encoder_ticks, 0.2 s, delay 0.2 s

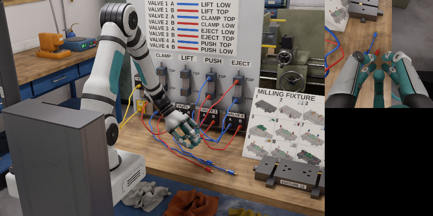R joints -5 27 122 125 -54 94, 485 -128 108, -4 -67 -74, -70 55 -46, 24, tips 0 -24 147, 23 -8 146, 8 12 146, 12 -17 93, -14 -5 147. Torso joints 716. Base. Camera -719 -664 799, 81 45 -38, 47 -88 -3
1988,2352,3438,3474,1428,3120,24,0,-24,147,23,-8,146,8,12,146,12,-17,93,-14,-5,147,716,0,0,2048

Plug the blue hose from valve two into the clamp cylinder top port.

2064,2531,3290,3419,1361,3307,24,0,-24,147,23,-7,147,9,11,146,12,-17,94,-13,-4,147,716,0,0,2048
